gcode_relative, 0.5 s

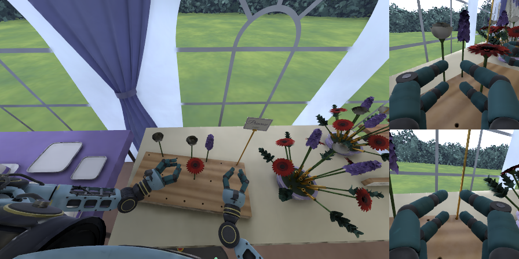R 419 -93 142, 100 -6 5, -6 -99 10, 16, tips 19 -16 131, 19 16 131, -19 16 131, -19 -16 131. L 386 170 148, 80 -60 0, -60 -80 -1, 16, tips 19 16 131, 19 -16 131, -19 -16 131, -19 16 131. Base. Camera 129 21 682, 67 17 -72, 24 -97 0

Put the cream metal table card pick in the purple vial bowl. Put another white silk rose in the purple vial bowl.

T1 G91 G1 X37.6 Y-7.4 Z-2.4 A4.6 B2.7 C-8.2 S15.3
T2 G91 G1 X50.5 Y-10.3 Z-4.8 A-0.2 B1.0 C-6.0 S15.5
